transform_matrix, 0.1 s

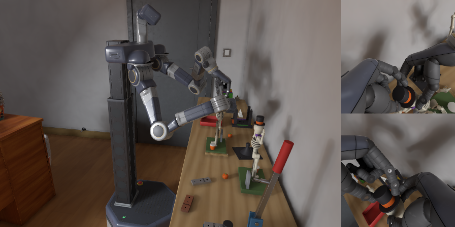R 496 -113 264, -39 83 -41, 91 42 0, 30, tips 15 23 124, 24 69 126, 6 67 125, -10 43 56, -22 42 51. L 494 -109 309, 0 -3 -100, -100 8 -1, 8, tips -2 -31 124, 31 -63 126, 7 -45 70, -10 -41 62, -21 -40 56. Base. Camera 434 -1328 648, -16 92 -35, 98 18 1
right matrix: -0.176 0.905 -0.386 0.496 0.371 0.424 0.826 -0.113 0.912 0.003 -0.410 0.264; gripper: 0.030; thumb: 0.015 0.023 0.124; index: 0.024 0.069 0.126; middle: 0.006 0.067 0.125; ring: -0.010 0.043 0.056; little: -0.022 0.042 0.051
left matrix: -0.081 -0.997 0.004 0.494 -0.996 0.081 -0.025 -0.109 0.025 -0.006 -1.000 0.309; gripper: 0.008; thumb: -0.002 -0.031 0.124; index: 0.031 -0.063 0.126; middle: 0.007 -0.045 0.070; ring: -0.010 -0.041 0.062; little: -0.021 -0.040 0.056
base: 0.000 0.000 0.000

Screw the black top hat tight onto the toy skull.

right matrix: -0.176 0.906 -0.386 0.496 0.371 0.424 0.826 -0.113 0.912 0.002 -0.410 0.264; gripper: 0.015; thumb: 0.019 0.057 0.112; index: 0.021 0.049 0.119; middle: 0.006 0.052 0.119
left matrix: -0.082 -0.997 0.004 0.494 -0.996 0.082 -0.026 -0.109 0.025 -0.006 -1.000 0.309; gripper: 0.019; thumb: 0.012 -0.023 0.124; index: 0.017 -0.071 0.126; middle: 0.007 -0.045 0.069
